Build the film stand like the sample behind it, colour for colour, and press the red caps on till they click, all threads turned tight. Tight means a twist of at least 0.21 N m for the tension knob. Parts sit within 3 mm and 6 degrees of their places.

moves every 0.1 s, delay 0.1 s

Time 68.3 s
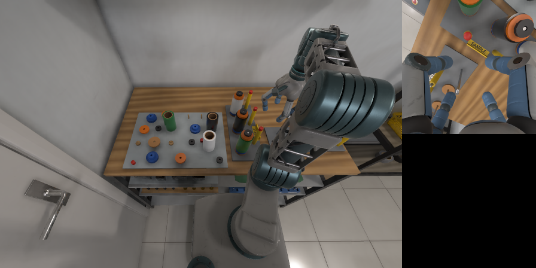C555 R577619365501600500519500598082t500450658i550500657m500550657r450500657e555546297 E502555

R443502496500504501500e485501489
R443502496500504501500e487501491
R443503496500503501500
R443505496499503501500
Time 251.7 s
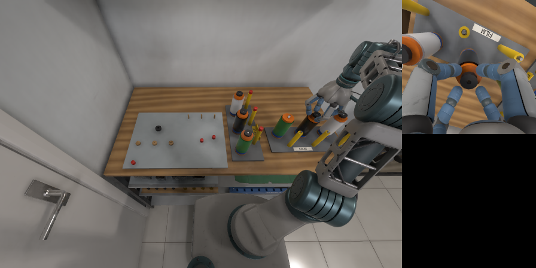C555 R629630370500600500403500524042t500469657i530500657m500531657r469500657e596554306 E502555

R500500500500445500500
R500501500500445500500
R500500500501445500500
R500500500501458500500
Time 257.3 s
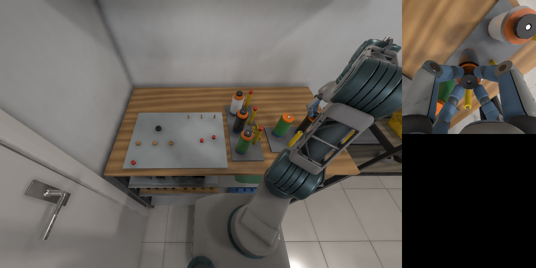C555 R629630370500600500499500400032t500475657i525500657m500525657r475500657e584551314 E502555

R500500500500446500500m500502500
R500500500500446500500
R500500500500446500500e509501493
R500500500500445500500
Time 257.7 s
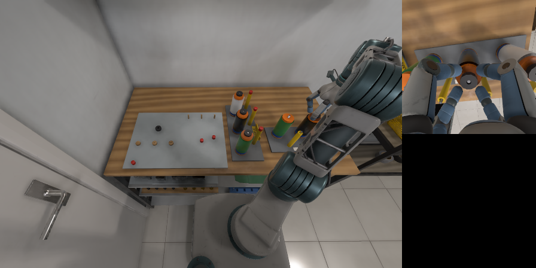C555 R629630370500600500563500422042t500470657i531500657m500530657r470500657e586551313 E502555

R500500499500445501500
R499500500500445501500
R500500500500446500500
R501500500500446500500
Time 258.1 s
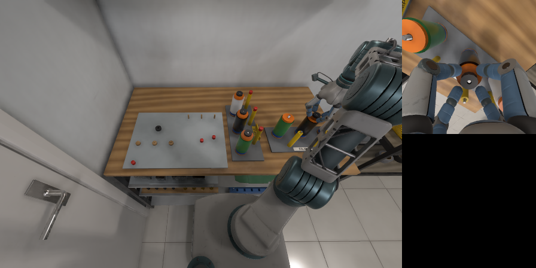C555 R629630370500600500600500501042t500470657i531500657m500530657r470500657e590552310 E502555

R500499501500445500500
R500500500500445500500
R500500500500446500500
R500500500500446500500
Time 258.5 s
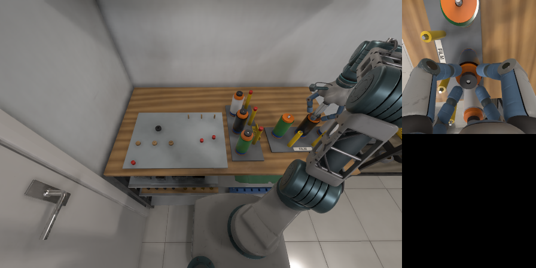C555 R629630370500600500569500572042t500470657i531500657m500530657r470500657e591552309 E502555

R500500500500445500500
R500500500500445500500
R500500500500446500500e507503496
R500500500500446500500
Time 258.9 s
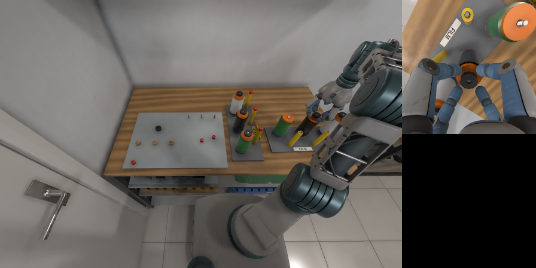C555 R629630370500600500507500600042t500470657i531500657m500530657r470500657e593553308 E502555

R500500499500445500500
R499500500500445500500
R499500501500445500500
R500500500500446500500
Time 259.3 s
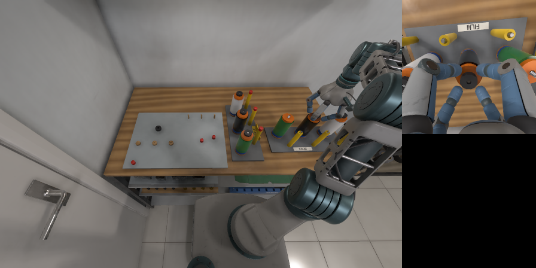C555 R629630370500600500426500567042t500470657i531500657m500530657r470500657e595554307 E502555

R501500500500446500500
R500499500500445500500
R500500500500445500500
R500500499500446500500
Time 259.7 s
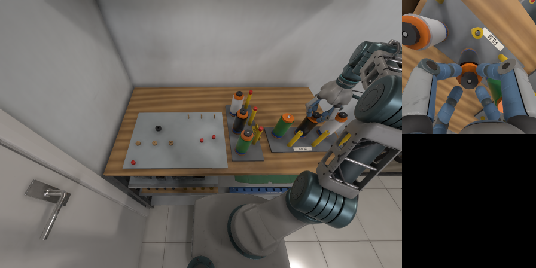C555 R629630370500600500400500494042t500470657i531500657m500530657r470500657e596555306 E502555

R500500500500446500500
R500500500501457500500
R500500500501478500500
hold
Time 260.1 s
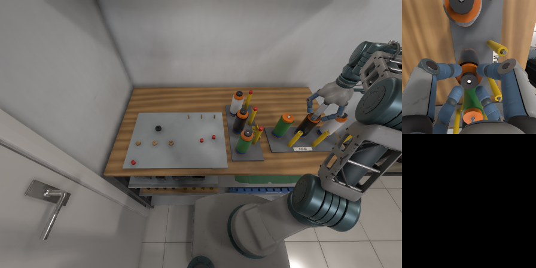C555 R629630370500600500430500429042t500470657i531500657m500530657r470500657e597555306 E502555

hold
hold
R499500500500501500500t500504500i495500500m500495500r504500500
R499500500500502500500e502503499
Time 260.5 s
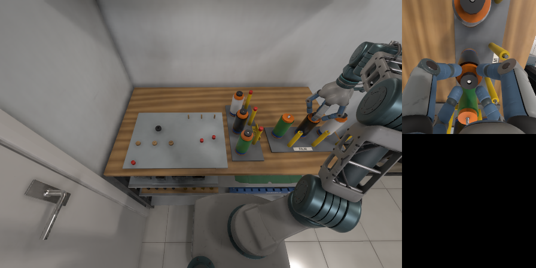C555 R629630370500600500434500425042t500470657i531500657m500530657r470500657e597555305 E502555

R500499500500502500500i495500500m500495500r504500500
R501499499500502500500t500504500i495500500m500495500r505500500
R500500500t500504500i495500500m500495500
R499501501500505500500i495500500m500495500r504500500
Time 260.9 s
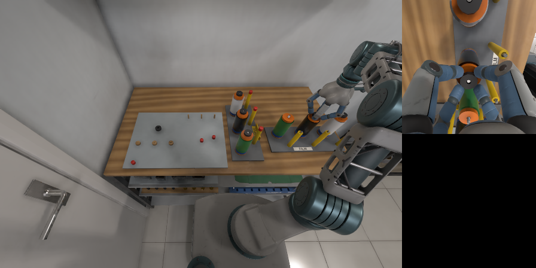C555 R629629370500600500432500427031t500475657i525500657m500524658r475500657e598556305 E502555

R500500501500523500500t500499500i499500500m500499500r501500500
R500500501500542500500t500505498i491500496m500491496r509500496
R500501500500552500500t500510495i483500491m500482491r517500492
R500501500500554500500t500514493i477500487m500477487r523500488
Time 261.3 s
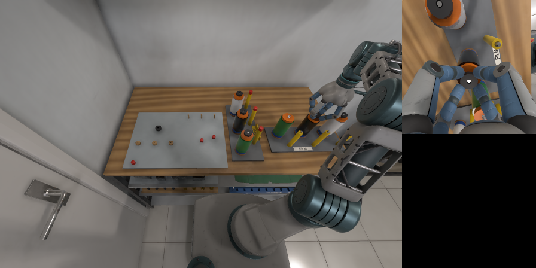C555 R629629370500600500412500452029t500476657i524500658m500524658r476500658e597555305 E502555

R500500500500555500500i478500488
R500500500500555500500r521500489
R500500500500555500500i479500489m500479489
R500500500500555500500
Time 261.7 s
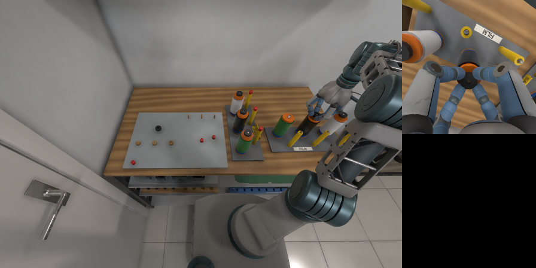C555 R629630370500600500404500529026t500477656i522500657m500522657r478500657e596554306 E502555

R500500500499555500500e500500502
R500500500499555500500
R500500500500554500500
R500500500500555500500
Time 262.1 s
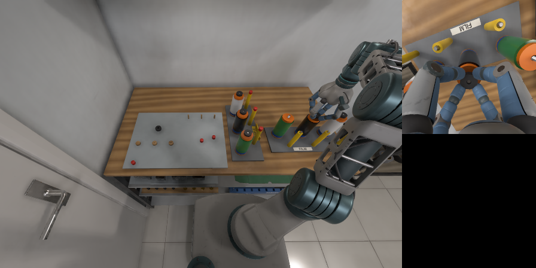C555 R629630370500600500463500593026t500477656i522500657m500522657r478500657e595554307 E502555

R500500500500555500500
R500500500500555500500
R500500500500554500500
R500500500500554500500
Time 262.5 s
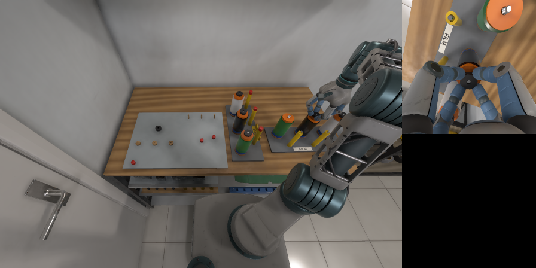C555 R629630370500600500541500591026t500477656i522500657m500522657r478500657e593553308 E502555

R500500500500555500500
R500500500500555500500
R500500500500555500500
R500500500500555500500
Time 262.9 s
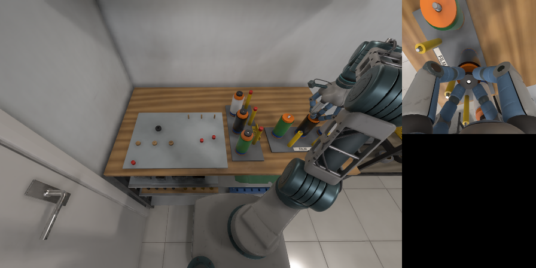C555 R629630370500600500590500544026t500477656i522500657m500522657r478500657e591552310 E502555

R500500500500554500500e497499501
R500500500500554500500
R500500500500555500500
R499500500500555500500
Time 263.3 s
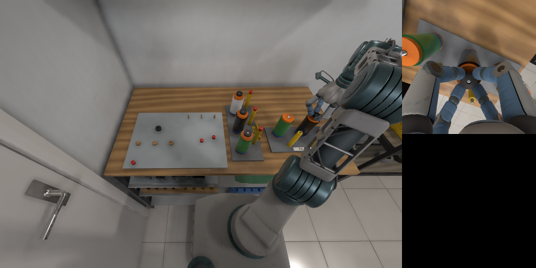C555 R629630370500600500591500457026t500477656i522500657m500522657r478500657e589552312 E502555

R499500500500554499500
R500500500500554499500
R500500500500555500500
R500500500500551500500
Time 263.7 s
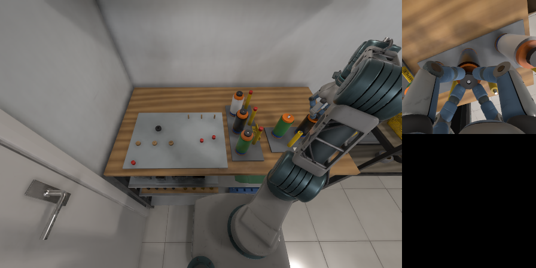C555 R629630370500600500533500406026t500478656i522500657m500522657r478500657e586551314 E502555

R500500500500533500500
hold
hold
hold
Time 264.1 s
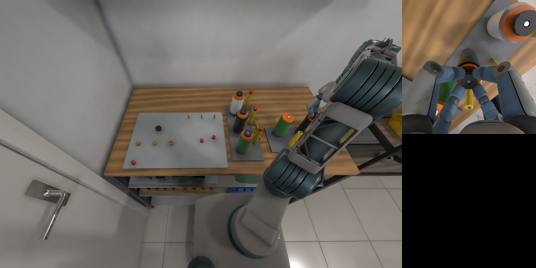C555 R629630370500600500494500400026t500477656i522500657m500522657r478500657e584551315 E502555

R500500500500499500500t500506498i489500495m500489495r511500495
R500500500500498500500t500499500i499500500m500499500r499500500
R500500500500498500500t500498500i502500500m500502500r498500500
R500500500500495500500t500496500i504500500m500504500r496500500
R500500500500477500500t500496500i504500500m500504500r496500500e505500495
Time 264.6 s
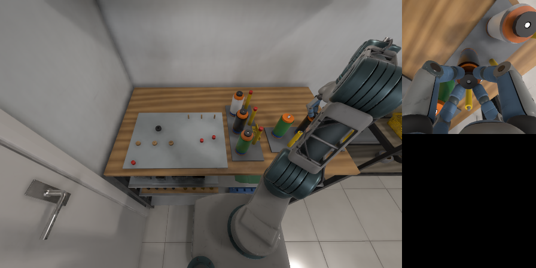C555 R629630370500600500496500400028t500476656i523500657m500523657r476500657e584551315 E502555

R500500500500457500500
R500500500500447500500i504500500m500504500r497500500
R499500501500445500500t500498501m500504500r497500500
R499500501501445500500t500498501i503500500
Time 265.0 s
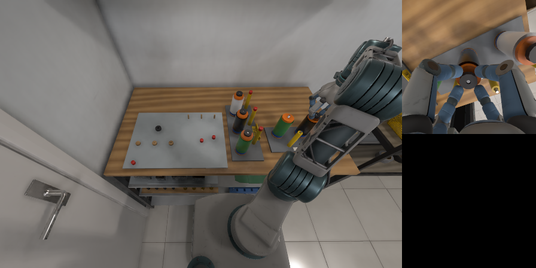C555 R629630370500600500546500411037t500472656i528500657m500527657r472500657e586551313 E502555

R501500499500446500500t500498501
R501500499500446500500
R500500500500445501500t500499500i501500500
R500499500500445501500
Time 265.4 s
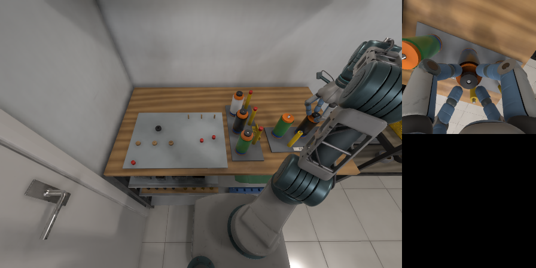C555 R629630370501600500592499462041t500470657i530500657m500530657r470500657e588551312 E502555

R500500500500446500500e508502494
R499500501500446500500
R500500500500445500500
R500500500500445500500
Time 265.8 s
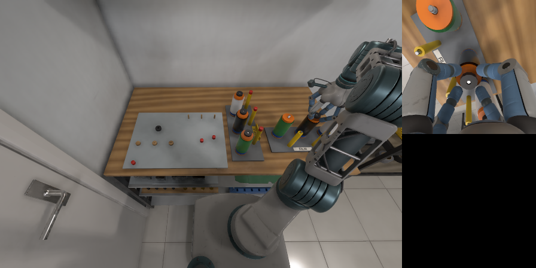C555 R629630370500600500588500548042t500469657i531500657m500531657r470500657e591552310 E502555

R500500500500446500500
R500500500500446500500
R500500500500445500500
R500500500500445500500r499500500
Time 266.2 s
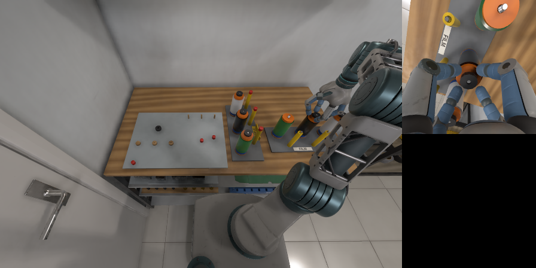C555 R629630370500600500527500596042t500469657i531500657m500531657r470500657e593553308 E502555

R500500499500446500500
R500500500500446500500
R500500500500445500500
R500500500500445500500e506504496
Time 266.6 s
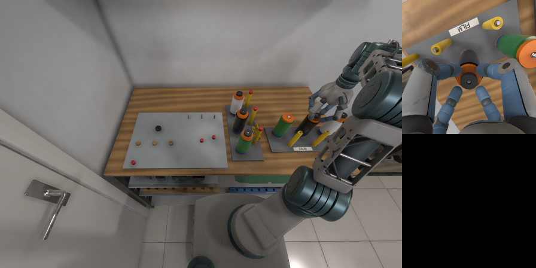C555 R629630370500600500459500591042t500469657i531500657m500531657r469500657e594553307 E502555

R500500500500446500500
R500500500500446500500
R499499501500445500500
R500500500500445500500
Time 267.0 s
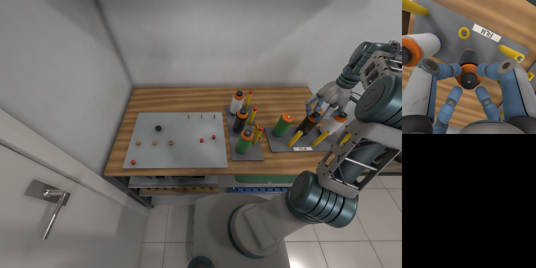C555 R629630370500600500403500524042t500469657i531500657m500531657r469500657e596555306 E502555

R500500499500445500500
R500500500500446500500
R500500500500449500500
R500500500500467500500
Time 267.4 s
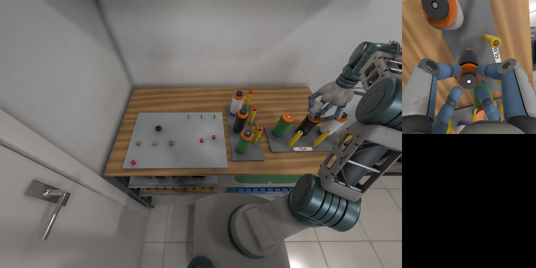C555 R629630370500600500415500447042t500469657i531500657m500531657r469500657e597555306 E502555

hold
hold
hold
R500500500501501500500t500504500i495500500m500495500r504500500
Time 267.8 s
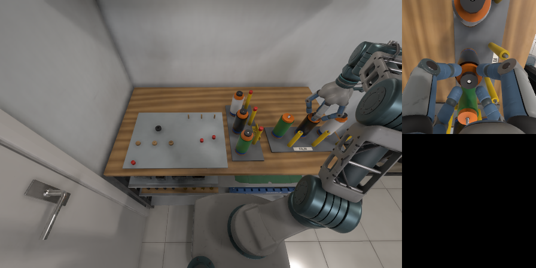C555 R629630370500600499434500425042t500469657i531500657m500531657r469500657e597556306 E502555

R500500500501502500500
R500499499500502500500t500504500m500495500r504500500
Rt500505500i495500500m500495500r504500500
R500500500500501500500i495500500m500495500r504500500
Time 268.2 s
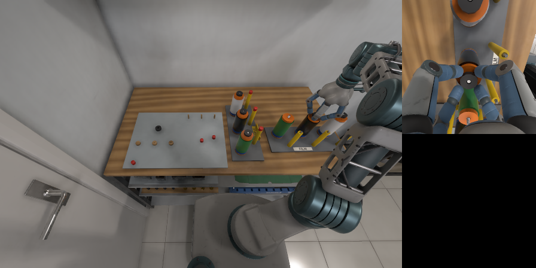C555 R629630370500600500432500426034t500473657i526500657m500526657r473500657e597555305 E502555

R500500500500505500500t500505500i495500500m500495500r504500500
R500500500500523500500t500499500i501500500m500500499r504500500
R500501500500543500500t500501499i498500499m500497499r501500500
R500501500500553500500t500508496i487500494m500487494r511500495e500500501
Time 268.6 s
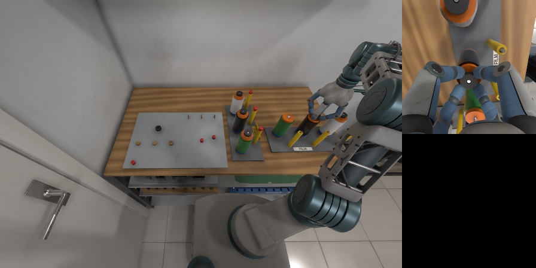C555 R629630370500600500423500437029t500476658i524500658m500524658r476500657e597555305 E502555

R500500500500555500500t500516493i477500489m500477489r520500490
R501499500500555500500t500519491i471500484m500472484r527500485
R500499501500555500500t500518491i473500485m500472484
R500499500500554500500
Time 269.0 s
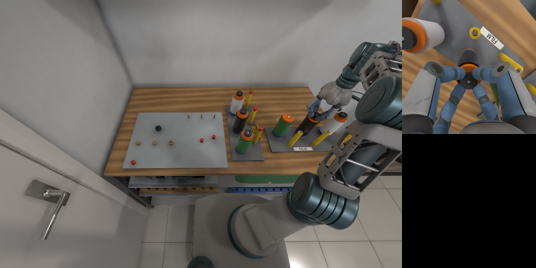C555 R629630369500600500402500520025t500478657i522500657m500522657r478500657e597555306 E502555

R500499500500554500500
R500499500500555500500
R500499500500555500500
R500499500500555500500
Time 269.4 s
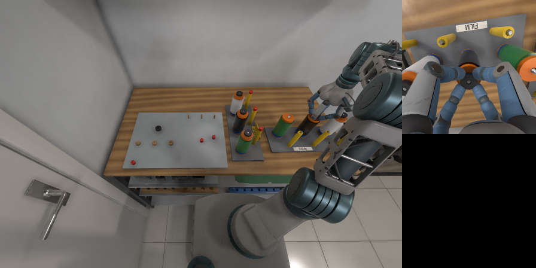C555 R629630370500600500445500584025t500478657i522500657m500522657r478500657e595553307 E502555

R500499500500555500500e499499502
R500499500500555500500
R501499500500554500500
R500499500500554500500
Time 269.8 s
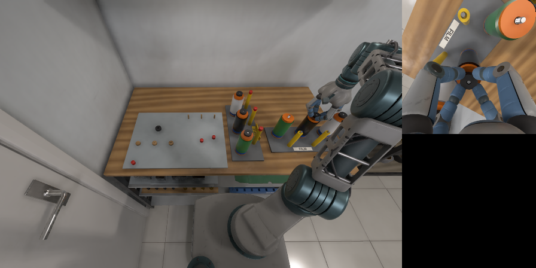C555 R629630370500600500512500599025t500478657i522500657m500522657r478500657e593553308 E502555

R500499500500555500500
R500499500500555500500
R500499500500555500500
R500499500500555500500
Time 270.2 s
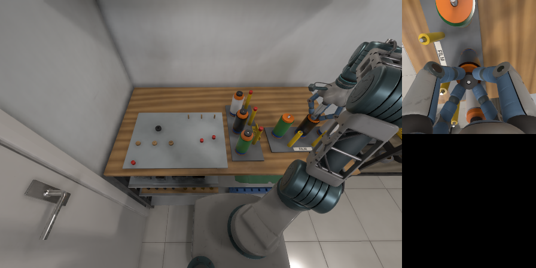C555 R629630370500600500585500553025t500478657i522500657m500522657r478500657e591552309 E502555

R500499500500555500500
R500499500500554500500e497499502
R500499500500554500500
R500499500500555500500t500515493i477500487m500476487r523500487
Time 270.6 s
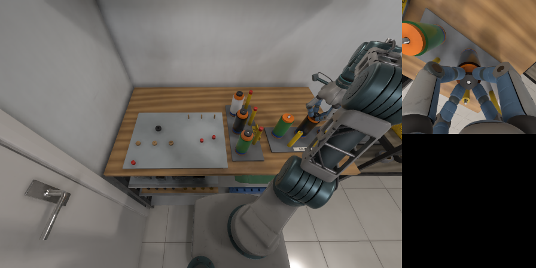C555 R629631370500600500597500477025t500478657i522500657m500522657r478500657e589552311 E502555

R500499500500555500500t500512495i481500491m500481491r518500491
R500499500500555500500t500514494i479500489m500478489r521500489
R500499500500555500500t500516493i476500487m500475487r524500487
R500500500500556499500t500518491i473500485m500472484r526500485
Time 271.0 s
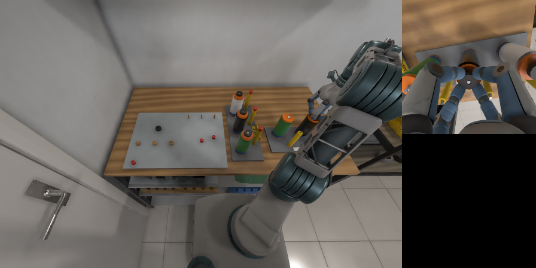C555 R629631370500600500552500414026t500478657i522500657m500522657r477500657e587551313 E502555

R500500500500552499500
R500499500500534500500
R500499500500514500500t500517491
hold
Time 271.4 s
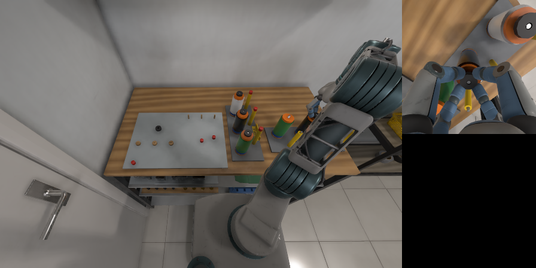C555 R629631370500600500496500400026t500478657i522500657m500522657r477500657e584551315 E502555

hold
hold
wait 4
R500499500500503500500t500509496i486500493m500485493r514500493
R500499500500504500500t500499500i501500500m500499500r501500500
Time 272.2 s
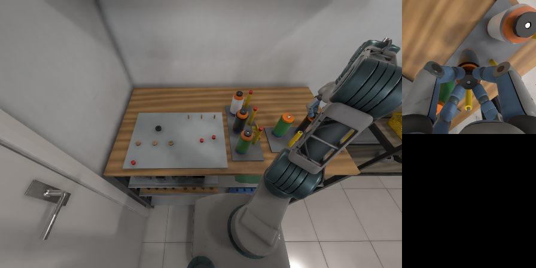C555 R629631370500600500496500400026t500477657i522500657m500522657r477500657e584551315 E502555

R500498500500504500500t500498500i502500500m500502500r498500500
R500497500t500496500i504500500m500504500r496500500e503500497
R497491501500499500500t500490500i511500500m500512500r490500500
R493483500500496500500t500488500i513500500m500514499r488500500
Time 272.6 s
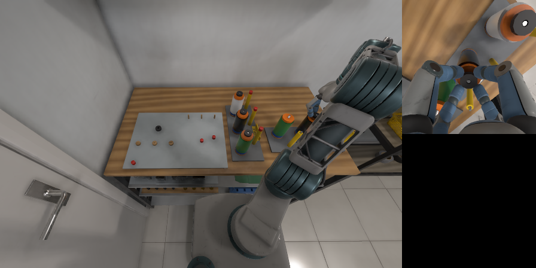C555 R629630369500600500493500400033t500474657i525500657m500525658r474500657e584551314 E502555

R481476501500493500500t500492500i510500500m500510499r491500500
R470474501500489500500m500504500r496500500
R458482502500485501500i501500500
R448493502500482501500
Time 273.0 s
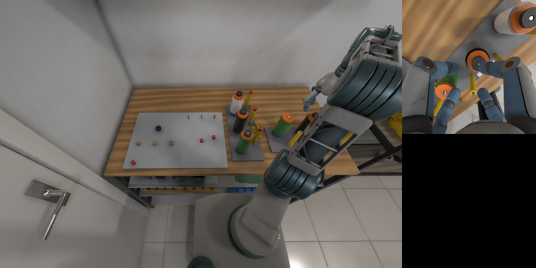C555 R622621370501600500503500400053t500464657i536500657m500536657r464500657e580549311 E502555

R444499503499481500500
R443500502499480500500
R444501502500480501500
R444502502500481501500
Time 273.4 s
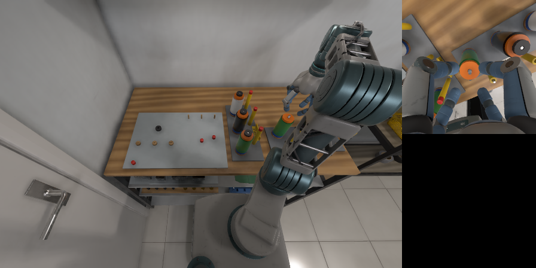C555 R596619371501600500534500406053t500464657i536500657m500536658r464500657e568547306 E502555

R444502502500481500500e485499490
R444501503499480500500
R445501502499480501500
R444502502500480501500
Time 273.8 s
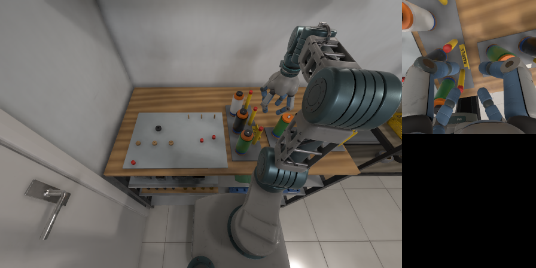C555 R572620371501600500559499419053t500464657i536500657m500536658r464500657e561546301 E502555

R443502502500481501500
R444501502500481501500
R444502503500480500500
R444505503500480500500
